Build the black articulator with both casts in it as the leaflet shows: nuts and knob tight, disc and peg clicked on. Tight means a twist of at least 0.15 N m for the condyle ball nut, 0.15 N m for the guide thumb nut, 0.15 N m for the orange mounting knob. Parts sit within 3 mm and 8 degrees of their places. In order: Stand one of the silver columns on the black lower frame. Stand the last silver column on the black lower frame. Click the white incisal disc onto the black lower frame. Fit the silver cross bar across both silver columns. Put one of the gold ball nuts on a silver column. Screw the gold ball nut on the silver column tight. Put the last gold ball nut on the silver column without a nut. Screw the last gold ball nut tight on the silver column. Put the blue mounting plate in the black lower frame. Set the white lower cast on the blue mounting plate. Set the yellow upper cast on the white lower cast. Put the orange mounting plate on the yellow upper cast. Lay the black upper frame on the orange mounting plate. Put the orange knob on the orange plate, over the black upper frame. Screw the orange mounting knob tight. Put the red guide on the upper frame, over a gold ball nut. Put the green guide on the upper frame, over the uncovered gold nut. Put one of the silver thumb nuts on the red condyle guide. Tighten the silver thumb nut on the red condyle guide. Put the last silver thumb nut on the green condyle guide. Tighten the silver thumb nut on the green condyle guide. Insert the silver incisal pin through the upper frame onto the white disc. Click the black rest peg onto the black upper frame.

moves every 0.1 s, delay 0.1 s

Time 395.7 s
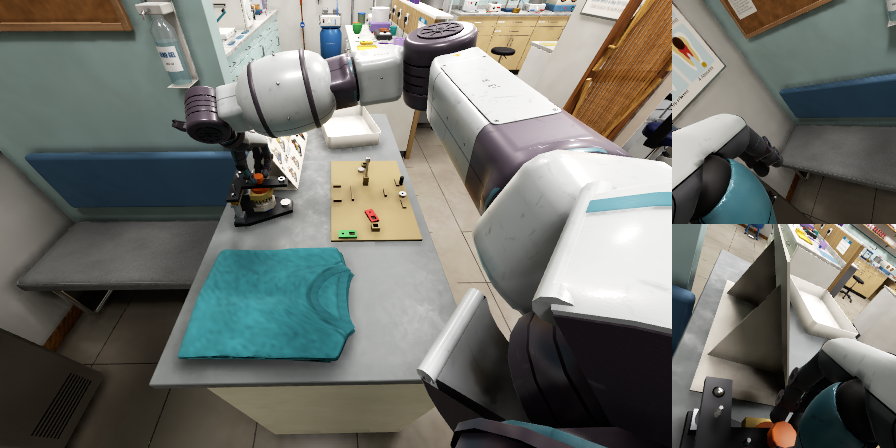C545 R445611405500600500539500592022t521536653i534578654m509579654e548534378 L362529300500600501573501432119t522514652i530370654m506370654e359547196 E453545

Rt503515496i499492498m499493498
Rt502510498i499494499m499495499
Rt501504499i500497499m500498499
R500500500t500499500i500500499m501500500
hold
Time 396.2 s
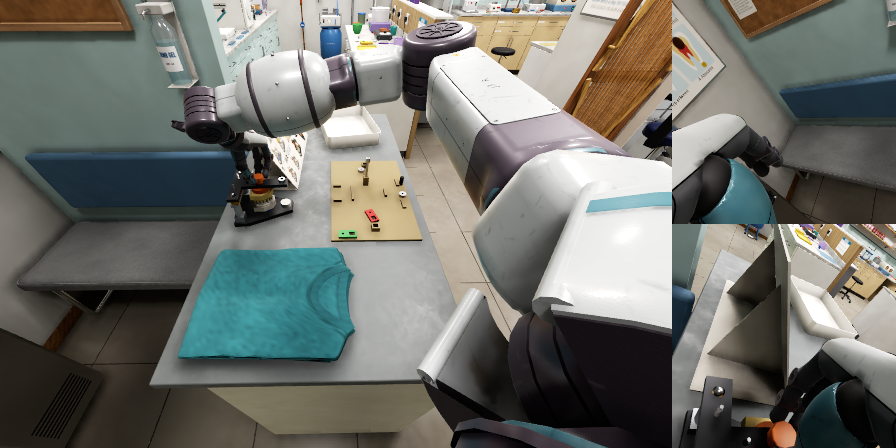C545 R445611405500600500539500592023t521536653i534578655m509579655e548534378 L362529300500600501573501432119t522514652i530370654m506370654e359547196 E453545

Ri499501500m500501500
Rt500499500
Rt500498500i500502500m500502499
Rt500494500i500507500m500507499
Rt500494500i500509500m500508499
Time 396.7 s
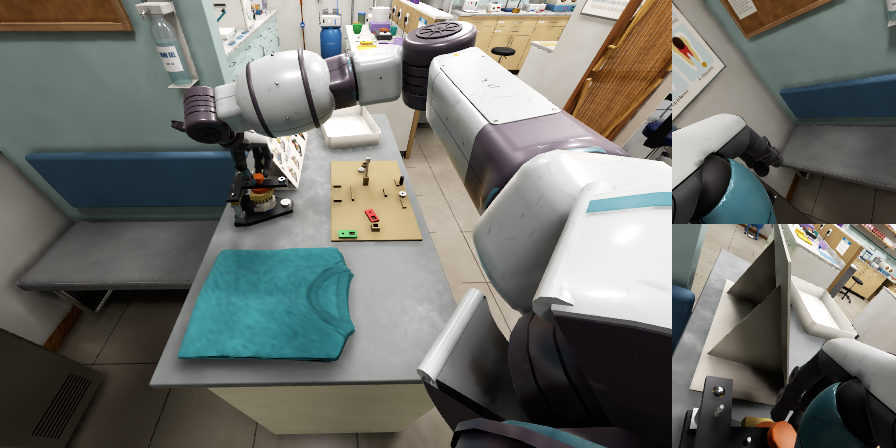C545 R445611405501600500539500592028t521533653i534581654m509582654e548534378 L362529300500600501573501432119t522514652i530370654m506370654e359547196 E453545

Rt500496500i500506500m500505500
Ri500502500
R500499499
R500498499
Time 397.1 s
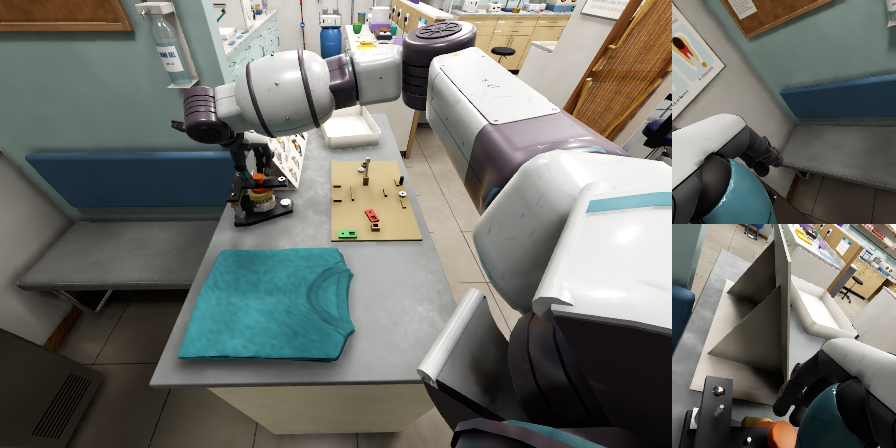C545 R445611405501600500539500592040t521528653i534588654m509588654e548534378 L362529300500600501573501432119t522514652i530370654m506370654e359547196 E453545

R500497499
R501497499
R501498499500495500500
R500499500500487500500e513495500
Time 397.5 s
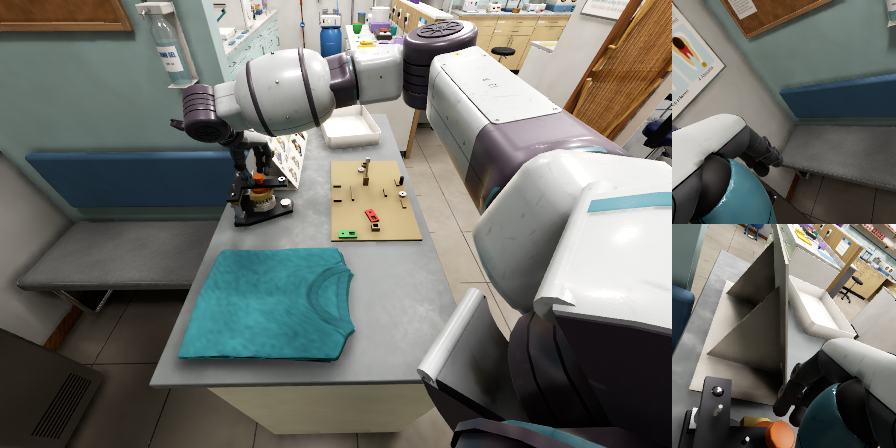C545 R446610405501600500538500592040t521528653i534588654m509588654e548534378 L362529300500600501573501432119t522514652i530370654m506370654e359547196 E453545

R500500500500476500500
R501500500500467500500
R502499501500457500500e546501497
R502499501499448500500
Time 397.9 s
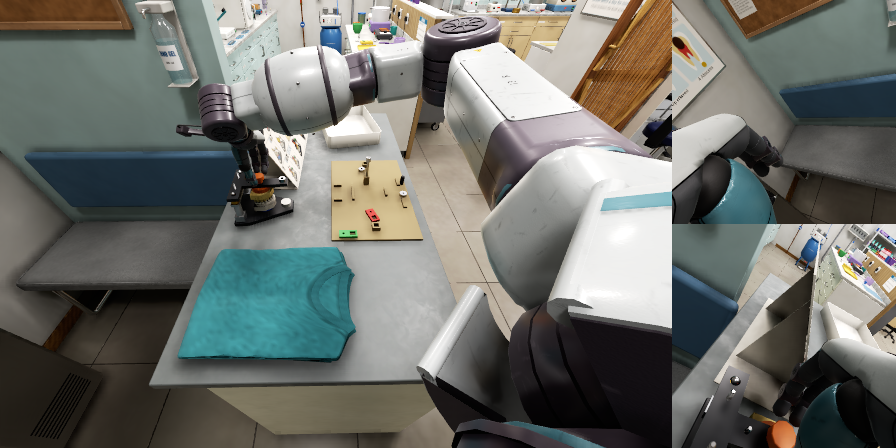C545 R446610404502600500503499600040t521528653i534588654m509588654e557533377 L362528300500600501573501432119t522514652i530370654m506370654e359547196 E453545

R502499500499447501500e553501492
R502499501499452502500e543499492
R501499501499456502500
R502503500499461501500e523503495
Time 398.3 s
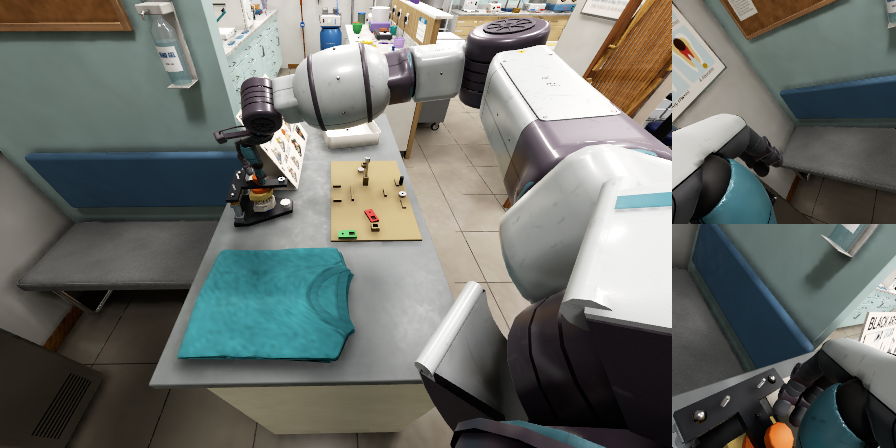C545 R446610405502600501438501578040t521528653i534588654m509588654e574532375 L362528300500600501573501432119t522514652i530370654m506370654e359546196 E453545

R500499501499465501500
R500498502499468501500
R501500501499468501500
R500500501499468501500
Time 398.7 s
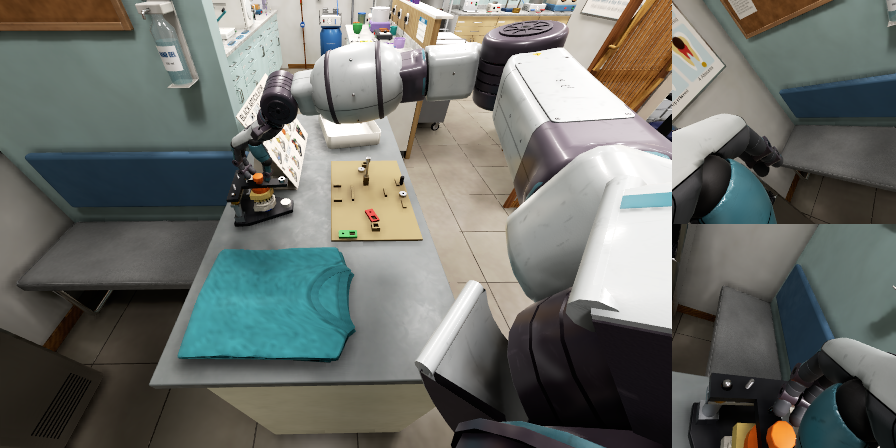C545 R446610405502600501408501539040t521528653i534588654m509588654e580533374 L362529300500600501573500432119t522514652i530370654m506370654e359547196 E453545

R500500502499468500500
R499500502498468500500
R500499501498466500500
R500500500498464500500
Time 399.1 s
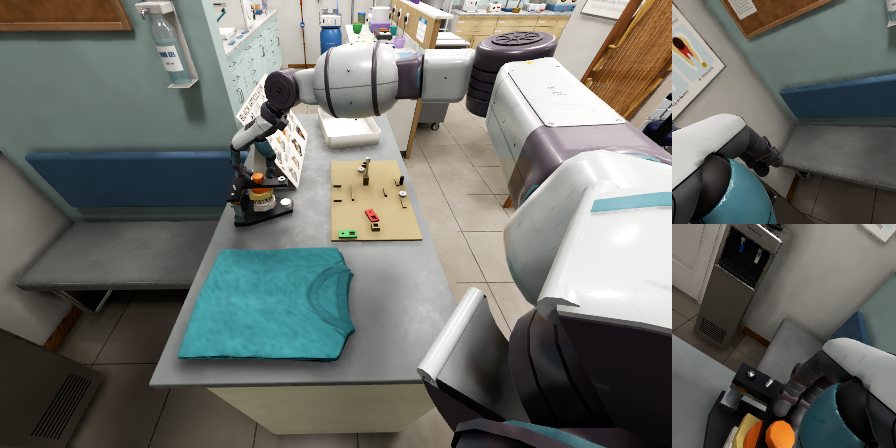C545 R446610405501600501400501495040t521528653i534588654m509588654e579537374 L362528300500600501573501432119t522514652i530370654m506370654e359547196 E453545

R500500500499462500500
R499500501499458499500
R498500501499452499500
R498501500499446499500e439508506
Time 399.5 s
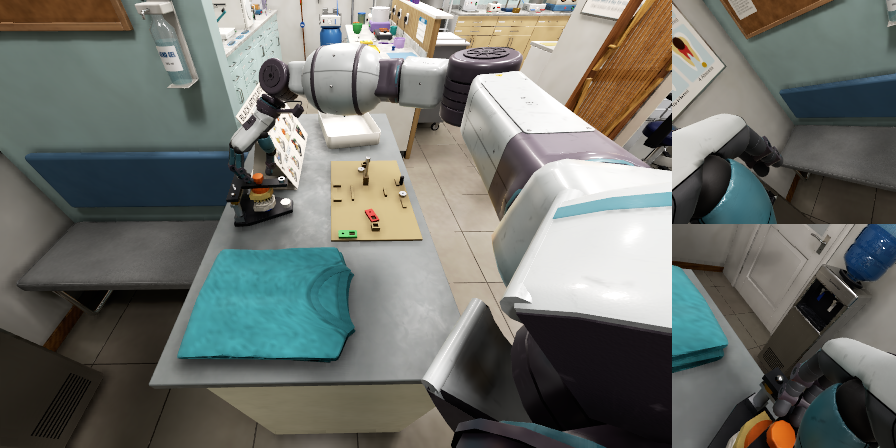C545 R446609405500600501418501443040t521528653i534588654m509588654e569542376 L362528300500600501573501432119t522514652i530370654m506370654e359547196 E453545

R498501500499443498500
R498499500499446498500e432500500
R498499499499456497500
R499499499499469498500
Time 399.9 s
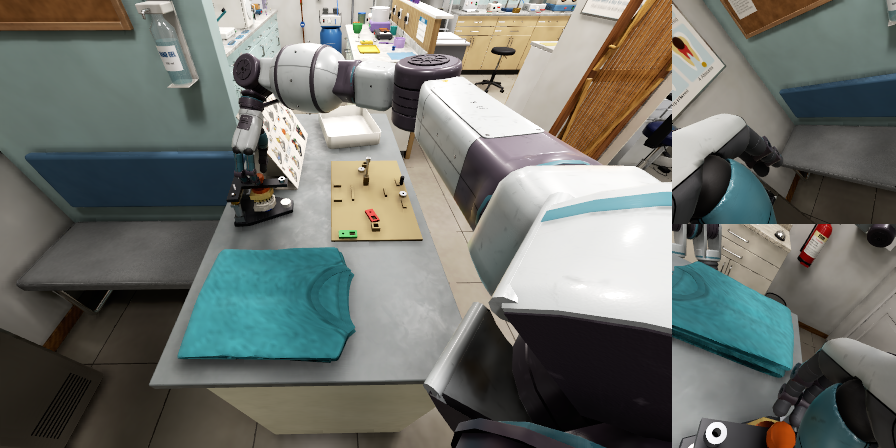C546 R446610406499600500479500402040t521528653i534588654m509588654e545545378 L362529300500600501573500432119t522514652i530370654m506370654e359547196 E453545

R500500499500484498500
hold
hold
R500501500500500499500
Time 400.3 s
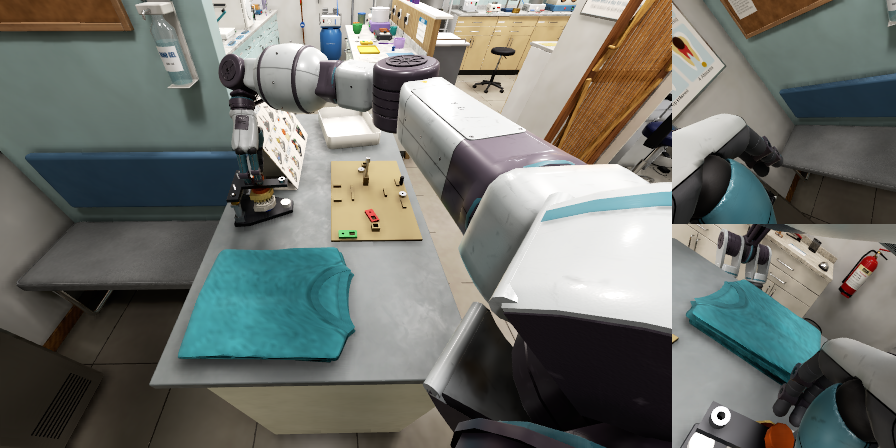C545 R446610406500600500499500400040t521528653i534588654m509588654e535545377 L362529300500600501573501432119t522514652i530370654m506370654e359547196 E453545

hold
R500502500
R500504501t501501500
R501505501t501504500i500497500m500496500
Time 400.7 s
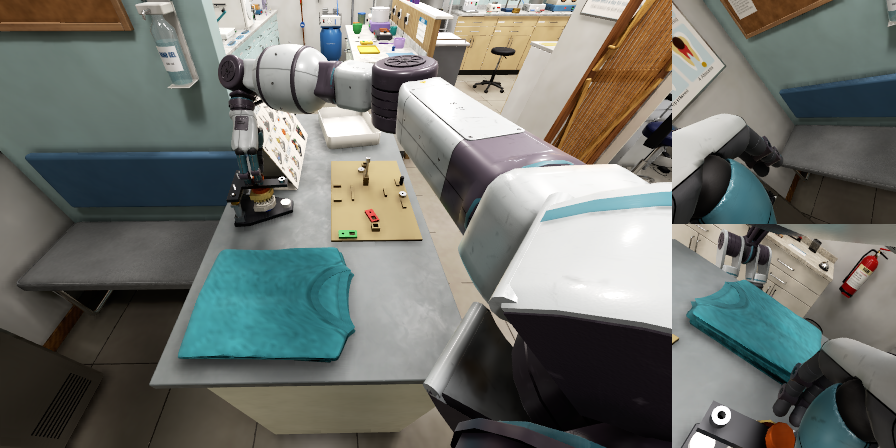C545 R446610406500600500499500400040t521528653i534588654m509588654e535545377 L362529300500600501573501432119t522514652i530370654m506370654e359547196 E453545

Ri500496500
Rt500504500m500496500
Rt500503500i500496500m500496500
Ri500496500m500496500
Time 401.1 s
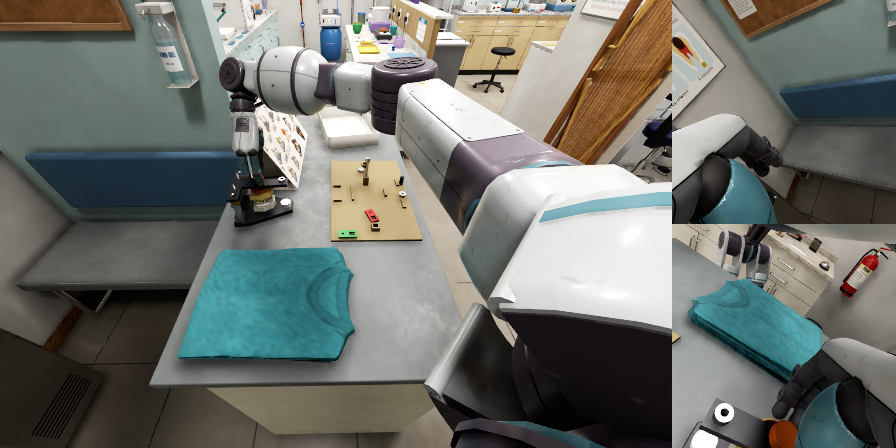C545 R446611406500600500499500400031t522532653i534584654m509584654e535546377 L362529300500600501573501432119t522514652i530370654m506370654e359547196 E453545

Rt500503500i500496500m500496500
Ri500496500m500501500
R500500500t500503500i500496500
Rt500499500i500501500m500499500
Rt500506499i499498499m499495499
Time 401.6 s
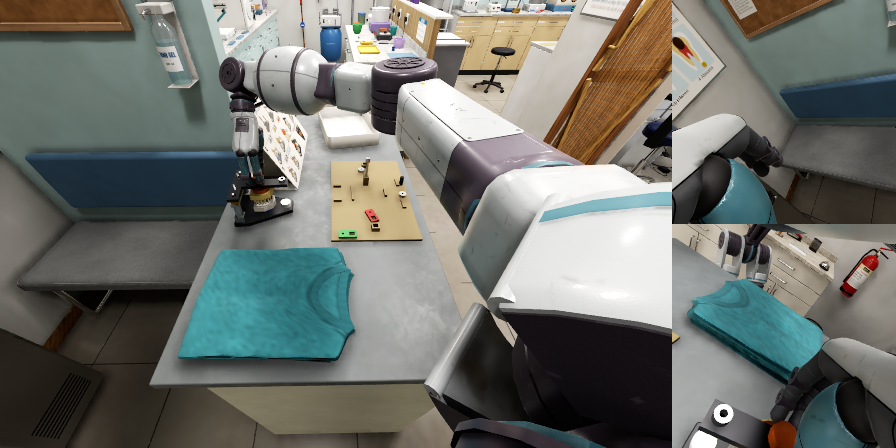C545 R446611406500600500499500400026t522535653i534579655m509583654e535546377 L362529300500600501573501432119t522514652i530370654m506370654e359547196 E453545

Rt501512497i499495498m499492498
R500500500500501500500
R500500500500509500500i500494499
R500500500500520500500e519498503
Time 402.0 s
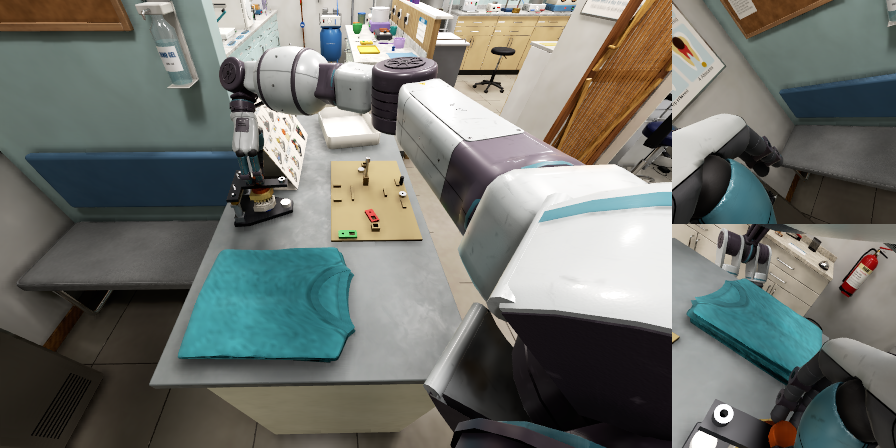C545 R446611406501600500498500400023t522537653i533579654m509581654e535546377 L362529300500600501573501432119t522514652i530370654m506370654e359547196 E453545

R501500501500535500500t501511497i499494499m500493498
R501500501501547500500t501513496i499494498m500492497e554497502
R502500501501554501500t501515496i499493498
R502500500501556502500t501516496i499492498m499491497e566494497
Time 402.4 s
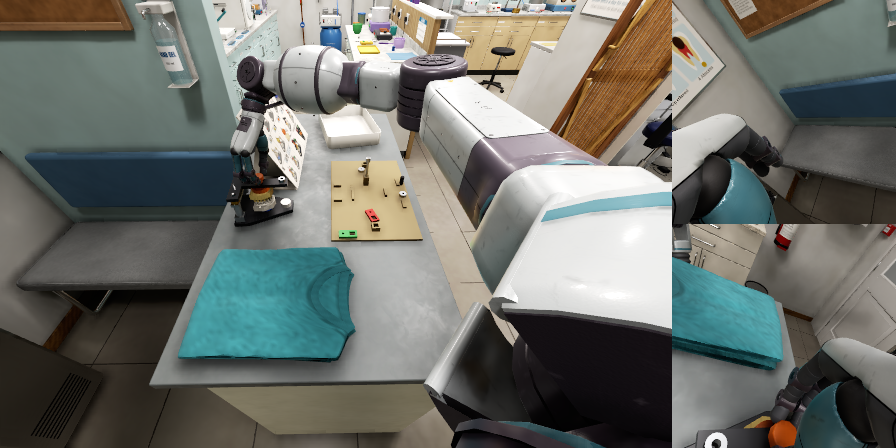C545 R446611406503600501448502414022t522537652i534578654m509580654e548545378 L362528300500600501573501432119t522514652i530370654m506370654e359547196 E453545

R502500500500552503500
R501500500501547503500e550490493
R501500500501543502500
R500500500501538502500
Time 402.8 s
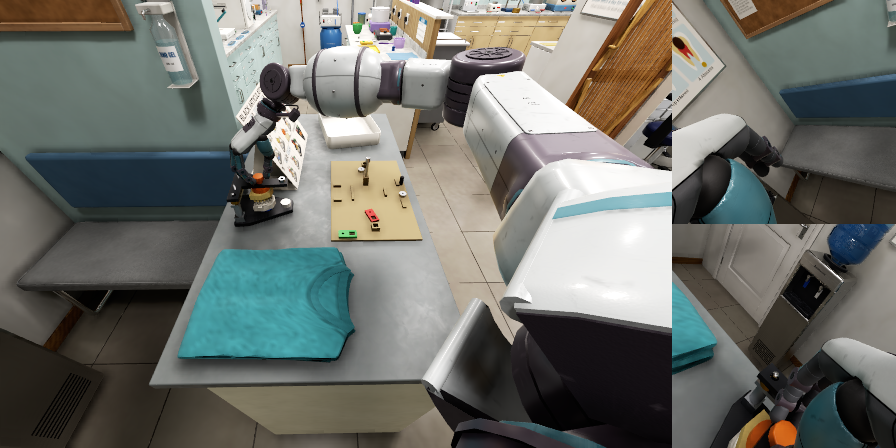C545 R446611405502600500405502468022t522537653i534578654m508580654e570543376 L362528300500600501573501432119t522514652i530370654m506370654e359547196 E453545

R500500500501534502500e522489495
R500500500501533501500
R501500500501532501500
R500501500501532501500
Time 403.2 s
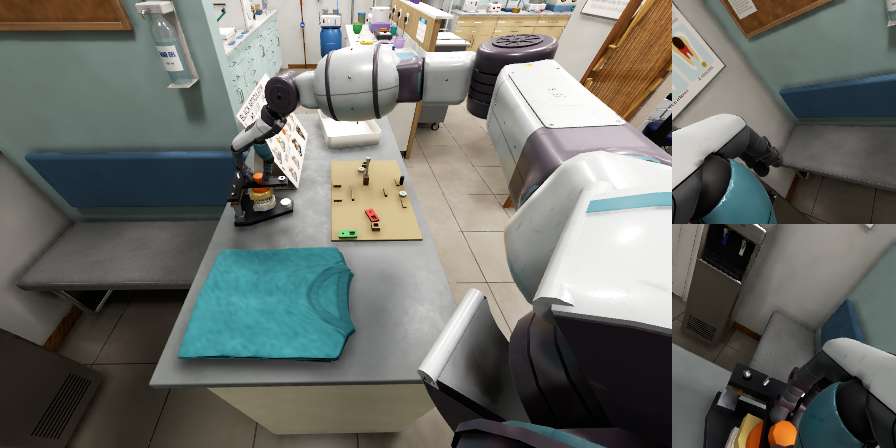C545 R446611405501600500401502516022t522537653i534578654m508580654e579538374 L362528300500600501573500432119t522514652i530370654m506370654e359547196 E453545

R501501500501532500500
R500501500501533500500
R500500500501535500500
R499500500501537500500
